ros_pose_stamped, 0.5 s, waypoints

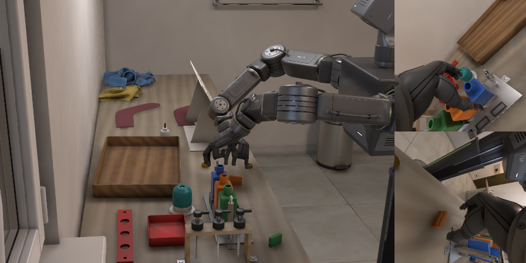R 419 -242 76, 23 40 -89, -86 52 1, 42, tips 13 3 105, 13 78 107, 5 36 63, -8 33 55, -18 33 50. L 503 -69 159, -2 0 -100, -99 14 2, 62, tips 13 -2 105, 20 -77 106, 6 -77 105, -9 -35 53, -18 -34 48. Base. Camera 783 1461 835, -12 -93 -35, -99 13 2
right_pose: {position: {x: 0.4187, y: -0.2422, z: 0.0759}, orientation: {x: -0.476, y: 0.846, z: 0.122, w: 0.204}}
right_gripper: {position: 0.0416}
right_thumb: {thumb_x: 0.0126, thumb_y: 0.0026, thumb_z: 0.1047}
right_index: {index_x: 0.0128, index_y: 0.0776, index_z: 0.1070}
right_middle: {middle_x: 0.0050, middle_y: 0.0360, middle_z: 0.0626}
right_ring: {ring_x: -0.0082, ring_y: 0.0335, ring_z: 0.0552}
right_little: {little_x: -0.0178, little_y: 0.0325, little_z: 0.0496}
left_pose: {position: {x: 0.5029, y: -0.0694, z: 0.1594}, orientation: {x: 0.655, y: -0.756, z: -0.006, w: 0.006}}
left_gripper: {position: 0.0624}
left_thumb: {thumb_x: 0.0128, thumb_y: -0.0017, thumb_z: 0.1047}
left_index: {index_x: 0.0203, index_y: -0.0768, index_z: 0.1055}
left_middle: {middle_x: 0.0058, middle_y: -0.0767, middle_z: 0.1053}
left_ring: {ring_x: -0.0087, ring_y: -0.0347, ring_z: 0.0531}
left_little: {little_x: -0.0184, little_y: -0.0335, little_z: 0.0481}
base: {forward: 0.0000, left: 0.0000, turn_left: 0.000}

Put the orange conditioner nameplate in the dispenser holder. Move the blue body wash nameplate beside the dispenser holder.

right_pose: {position: {x: 0.4179, y: -0.2389, z: 0.0516}, orientation: {x: -0.555, y: 0.788, z: 0.154, w: 0.217}}
right_gripper: {position: 0.0165}
right_thumb: {thumb_x: 0.0136, thumb_y: 0.0240, thumb_z: 0.1032}
right_index: {index_x: 0.0134, index_y: 0.0620, index_z: 0.1076}
right_middle: {middle_x: 0.0050, middle_y: 0.0368, middle_z: 0.0600}
right_ring: {ring_x: -0.0082, ring_y: 0.0340, ring_z: 0.0527}
right_little: {little_x: -0.0178, little_y: 0.0330, little_z: 0.0481}
left_pose: {position: {x: 0.5514, y: 0.0161, z: 0.1459}, orientation: {x: 0.212, y: -0.975, z: -0.071, w: 0.015}}
left_thumb: {thumb_x: 0.0129, thumb_y: -0.0010, thumb_z: 0.1047}
left_index: {index_x: 0.0202, index_y: -0.0768, index_z: 0.1054}
left_middle: {middle_x: 0.0058, middle_y: -0.0769, middle_z: 0.1052}
left_ring: {ring_x: -0.0087, ring_y: -0.0346, ring_z: 0.0541}
left_little: {little_x: -0.0175, little_y: -0.0336, little_z: 0.0496}
base: {forward: -0.0001, left: 0.0000, turn_left: 0.000}
